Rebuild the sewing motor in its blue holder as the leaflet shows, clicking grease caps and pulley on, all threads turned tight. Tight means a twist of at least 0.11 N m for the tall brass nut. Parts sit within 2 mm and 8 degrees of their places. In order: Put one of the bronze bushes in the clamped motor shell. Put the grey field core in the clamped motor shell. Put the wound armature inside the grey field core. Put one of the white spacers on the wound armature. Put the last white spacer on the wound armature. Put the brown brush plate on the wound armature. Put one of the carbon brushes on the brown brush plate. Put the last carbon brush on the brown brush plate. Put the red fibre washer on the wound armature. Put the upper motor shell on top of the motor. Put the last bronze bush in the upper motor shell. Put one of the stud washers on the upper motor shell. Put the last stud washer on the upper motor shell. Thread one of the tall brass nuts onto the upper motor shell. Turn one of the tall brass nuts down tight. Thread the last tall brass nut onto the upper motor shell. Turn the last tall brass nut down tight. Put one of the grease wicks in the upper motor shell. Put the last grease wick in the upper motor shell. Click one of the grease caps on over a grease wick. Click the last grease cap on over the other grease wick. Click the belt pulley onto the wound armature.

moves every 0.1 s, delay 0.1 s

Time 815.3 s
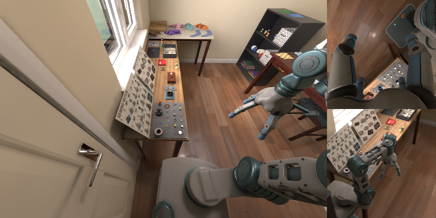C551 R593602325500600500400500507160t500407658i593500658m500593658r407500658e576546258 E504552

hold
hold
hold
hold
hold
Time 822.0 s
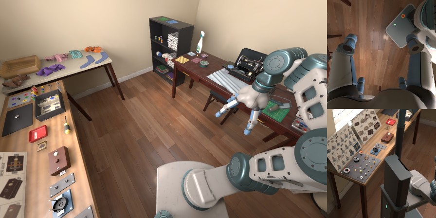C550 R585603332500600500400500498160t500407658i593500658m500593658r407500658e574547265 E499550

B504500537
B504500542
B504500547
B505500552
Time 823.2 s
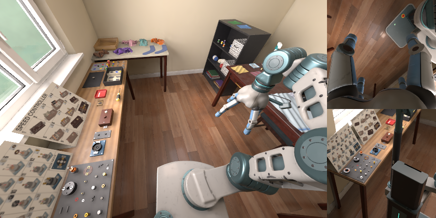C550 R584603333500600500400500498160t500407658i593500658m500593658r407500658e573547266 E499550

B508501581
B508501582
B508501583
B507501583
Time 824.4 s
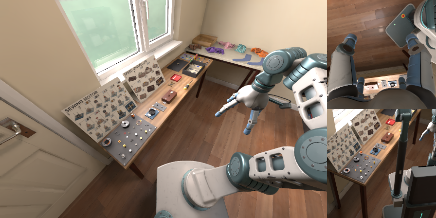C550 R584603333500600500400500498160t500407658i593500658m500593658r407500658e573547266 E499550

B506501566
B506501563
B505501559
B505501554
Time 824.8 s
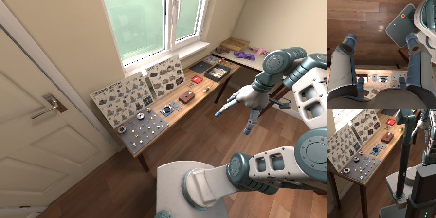C550 R584603333500600500400500498160t500407658i593500658m500593658r407500658e573547266 E499550

B504501550
B504501544
B503501539
B503501533
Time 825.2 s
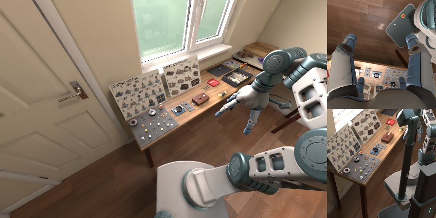C550 R584603333500600500400500498160t500407658i593500658m500593658r407500658e573547266 E499550

R501500499 B502501528
B502501522
B501501517
B501501510
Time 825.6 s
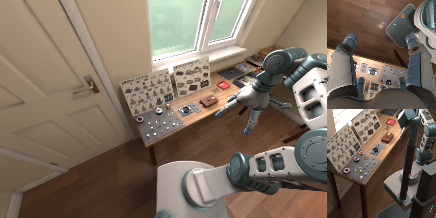C550 R585603332500600500400500498160t500407658i593500658m500593658r407500658e574547265 E499550

B500501504
hold
hold
hold
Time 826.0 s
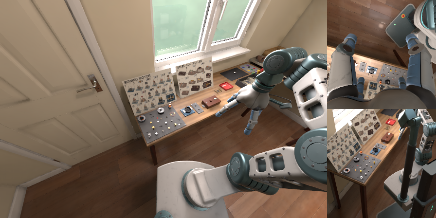C550 R585603332500600500400500498160t500407658i593500658m500593658r407500658e574547265 E499550

hold
Ri502500499r498500499 B500500500
Ri510500495r490500495
Ri519500490r481500490
Ri518500490r482500490
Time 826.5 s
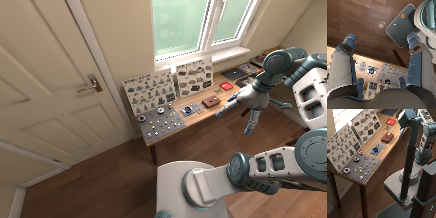C550 R585603332500600500400500498160t500407658i599500655m500593658r401500655e574547265 E499550

Ri519500487r481500487
Ri515500489r485500489
hold
hold
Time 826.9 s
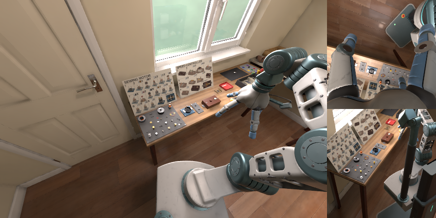C550 R585603332500600500400500498160t500407658i622500640m500593658r378500640e574547265 E499550

Ri502500498r498500498
hold
Re503500495
hold
Re504500493
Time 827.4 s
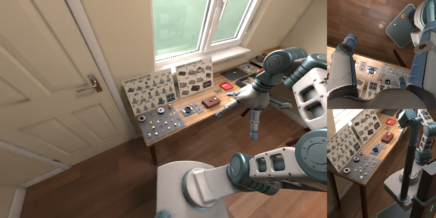C550 R585603332500600500400500498160t500407658i624500638m500593658r376500638e574547264 E499550

hold
Re505499495
R499495500t500511500m500490500
R496487501t500512500m500488500
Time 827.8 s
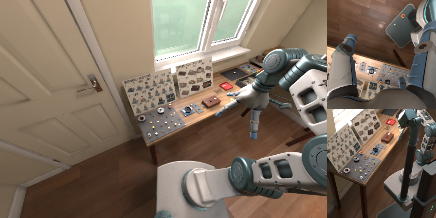C550 R585603332500600500400500498160t500407658i624500638m500593658r376500638e576546262 E499550

R488483504500502500500t500511500m500489500
R475486509500504500500t500511499m500490499
R464492513500506500500t500511500m500490500
R457498515500508500500t500511500m500489500
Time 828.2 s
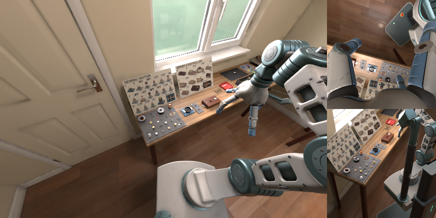C550 R579598334500600500400500501138t500422658i624500638m500579658r376500638e577546264 E499550

R453503516500508500500t500512500m500489500
R453506516500508500500t500511500m500489500
R453509517500508501500t500511500m500489500
R453512517500508501500t500512500m500489500
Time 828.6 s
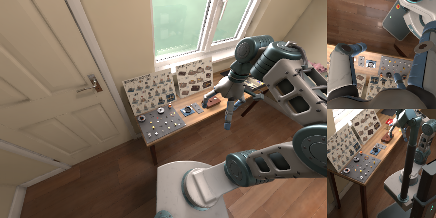C550 R558598341501600500401501514107t500439658i624500638m500565658r376500638e576546274 E499550

R454515515500507500500t500512500m500489500
R455517515500507500500t500512495m500488499
R456520515501507500500t500512484m500488498
R458524515501507500500t500512476m500488488
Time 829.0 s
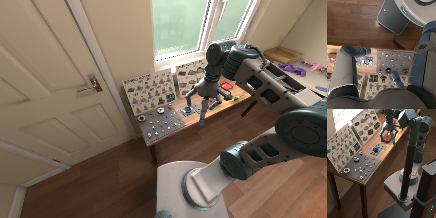C550 R541604347500600500403500524081t500453657i624500638m500553658r376500638e572546283 E499550

R461527513500507501500t500512477m500489481
R463531513500506501500t500511485m500487473
R466535512500505501500t500510494m500488480
R470539510500505501500t500511498m500489488
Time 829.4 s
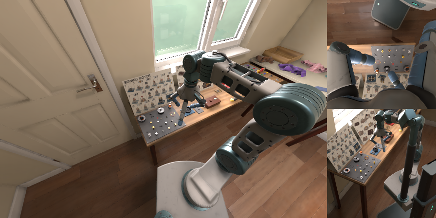C550 R521617353501600500406501534045t500471628i624500638m500535635r376500638e562547297 E499550

R474542509501505501500t500505500m500491496
R478545508501504501500t500505500
R481547507500503501500m500494500
R484548506500503501500m500495500
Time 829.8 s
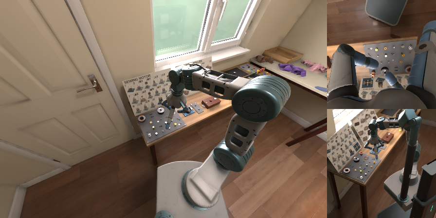C550 R512633357501600500408501540028t500478628i624500638m500525628r376500638e556548304 E499550

R487548504t500501499m500498499
R491547503501502501500t500503497i497500502m500495496r503500502
R494544502t500500499i500500499m500498500r500500499
R497541502t500499501i501500499r499500499
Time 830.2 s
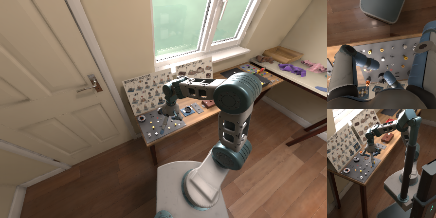C550 R506654359501600500410501543020t500481627i623500639m500521627r377500639e547552313 E499550

R498534501
R499526500
R500519500
R500516500
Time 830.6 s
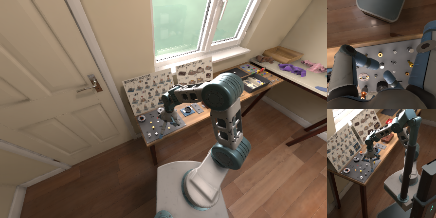C550 R504668359501600500410501544020t500480627i624500638m500519628r376500638e541556319 E499550

R500513500
hold
hold
hold
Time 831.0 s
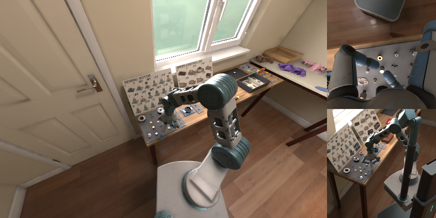C550 R504674359500600500410500544020t500480628i624500638m500519628r376500638e539558321 E499550

hold
hold
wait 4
R503508499500501500500
R505517498
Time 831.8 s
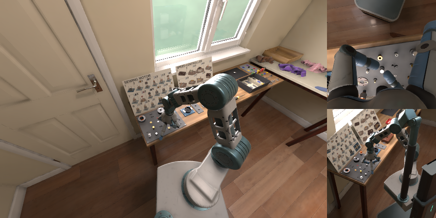C550 R504674359500600500410500544020t500480628i624500638m500519628r376500638e539558321 E499550

R504521499
R502520500
R501517500
R500512500
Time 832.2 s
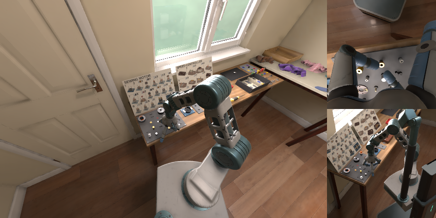C550 R506683359500600500410500544020t500480628i624500638m500519628r376500638e537561324 E499550

R500506500
hold
hold
hold
Rt500505500m500495500
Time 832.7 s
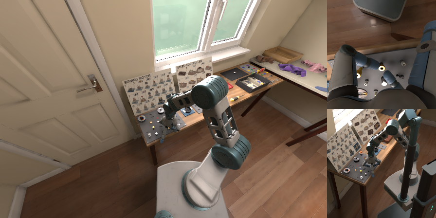C550 R506685359500600500410500544020t500480628i624500638m500519628r376500638e535563326 E499550

hold
Rt500505500m500495500
Rt500505500m500495500
Rt500505500m500495500
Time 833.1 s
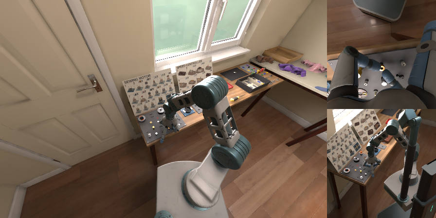C550 R506685359500600500410500544009t500486628i624500638m500514628r376500638e535563326 E499550

Rt500505500m500495500
Rt500501498i499500501m500498497r501500501
Rt500502497i494500505m500496495r506500505
Ri493500506r507500506
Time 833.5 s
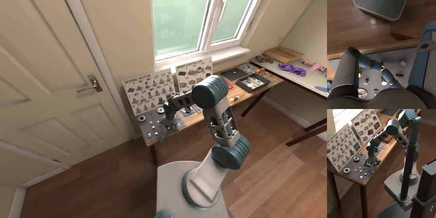C550 R506685359500600500410500544006t500488628i623500639m500513628r377500639e536563326 E499550

Ri493500506r507500506
Rt500502498i493500505r507500505
Ri493500505r507500505
Ri493500505r507500505
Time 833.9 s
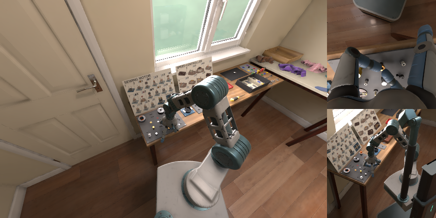C550 R506685359500600500410500544006t500488628i615500645m500513628r384500645e535563326 E499550

Ri504500497r496500497
Ri504500497r496500497
Rr496500497
R500500500i504500497r496500497
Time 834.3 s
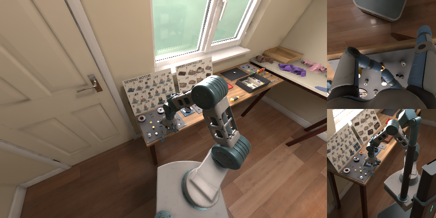C550 R506685359500600500410500544006t500488628i615500645m500513628r382500643e535563326 E499550

Ri504500497r496500497
Rr497500497
Ri502500498
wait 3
R500492500
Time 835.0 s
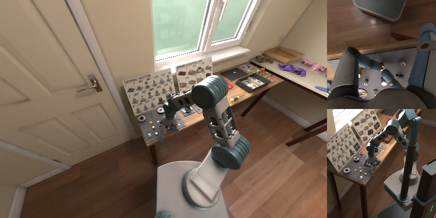C550 R506685359500600500410500544006t500488628i620500641m500513628r377500639e535563326 E499550

R500485500
R500484500
R500488500
R500493500
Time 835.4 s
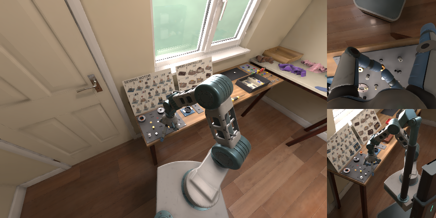C550 R506679359500600500410500544006t500488628i620500641m500513628r377500639e537560324 E499550

hold
hold
hold
hold
R501488501
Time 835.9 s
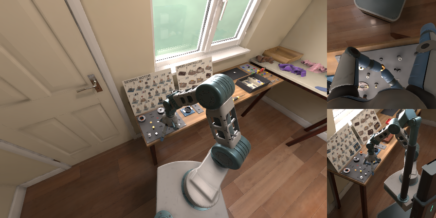C550 R506678359500600500410500544006t500488628i620500641m500513628r377500639e538560323 E499550

R504474504
R512462512
R521457522
R530461532499499500500
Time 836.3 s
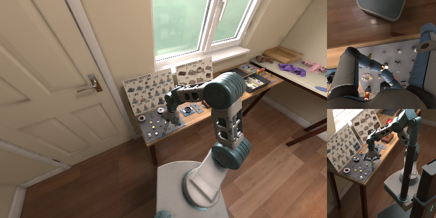C550 R509666362500600500410500544006t500488628i620500641m500513628r377500639e543556320 E499550

R537470539
R541479544500498500500
R543486546
R544491546500499499500
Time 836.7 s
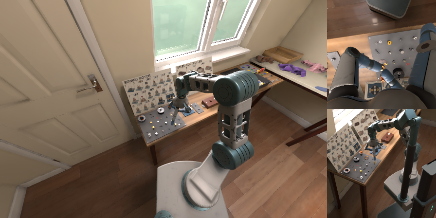C550 R524654379499600500409499542006t500488628i620500641m500513628r377500639e551554321 E499550

R544495546500499499500
R543502546e513519528
R540510542501499500500
R527528528501499500500
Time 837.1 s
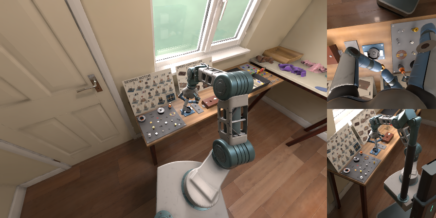C550 R543653399500600499409500541006t500488628i620500641m500513628r377500639e557560332 E499550

R511544512
R501545503
R500537500
R499527499
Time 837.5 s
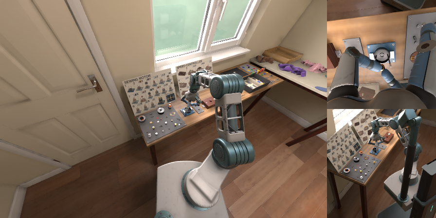C550 R548671404500600499408500540006t500488628i620500641m500513628r377500639e558570343 E499550

R499519499
R499510499
hold
R500500500
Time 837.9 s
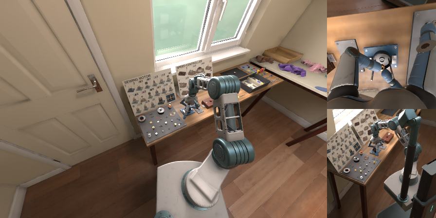C550 R548677404500600500408500540006t500488628i620500641m500513628r377500639e558572344 E499550

hold
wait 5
R500501500
R500503500
R500505500
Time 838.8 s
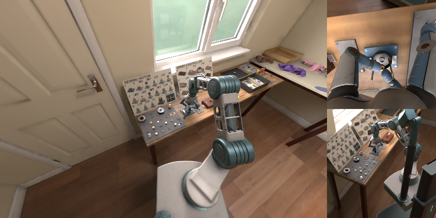C550 R548677404500600500408500540006t500488628i620500641m500513628r377500639e558572344 E499550

R499506500
R499506500
R500506500
R500506500
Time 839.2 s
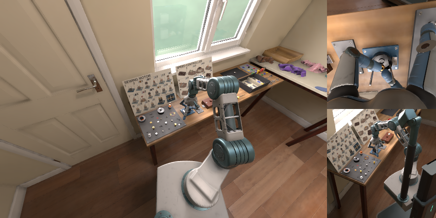C550 R548679404500600500408500540006t500488628i620500641m500513628r377500639e557573345 E499550

R500506499
R500506500
R500506500
R500505500
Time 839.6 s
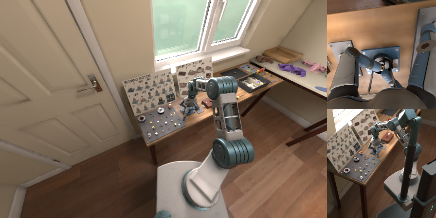C550 R548682404500600500408500540006t500488628i620500641m500513628r377500639e557574346 E499550

R499505500
R500505500
R500504500
hold
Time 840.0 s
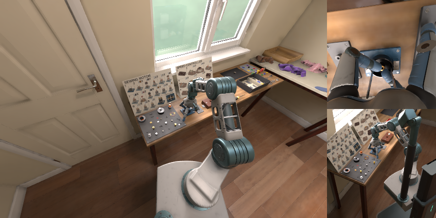C550 R548684404500600500408500540006t500488628i620500641m500513628r377500639e557576347 E499550

hold
Rt500501499i503500498m500497498r499500499
Rt500501500i501500499m500499500r499500500
Rt500498500i499500501m500502500
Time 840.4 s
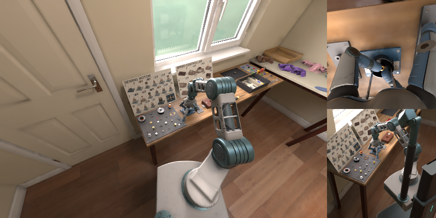C550 R548684404500600500408500540006t500488627i622500640m500513628r377500639e557576347 E499550

Rt500497500i498500501m500503500
Rt500497500
Rt500498500i501500499
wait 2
R500490500t500499501
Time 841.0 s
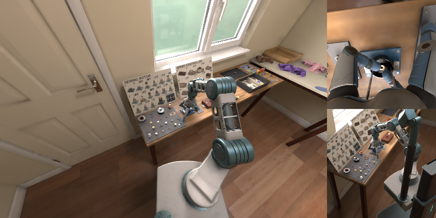C550 R548684404500600500408500540012t500485627i621500640m500516628r377500639e557576347 E499550

R499477500
R496463499i501500499
R491456498i502500499r499500499e499483484
R478456495i502500498
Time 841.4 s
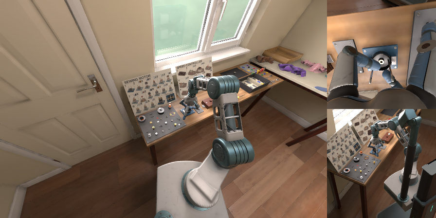C550 R546673403500600500408500540013t500484628i622500640m500516628r377500639e557569342 E499550

R466462491
R459474490
R459486490
R464495491
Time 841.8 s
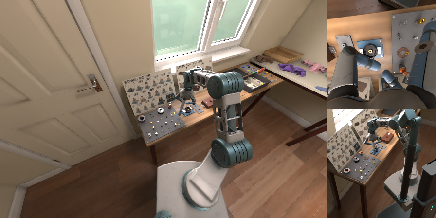C550 R535659400500600501408500540013t500484628i624500638m500516628r376500638e553564337 E499550

R471499493
R481504495
R490507497
R496506499
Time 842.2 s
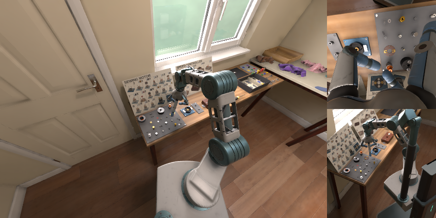C550 R522659397500600500408500540013t500484628i624500638m500516628r376500638e546563337 E499550

hold
hold
hold
Rt500498504i499500501m500502504r501500501
Rt500483520i492500507m500517520r508500507
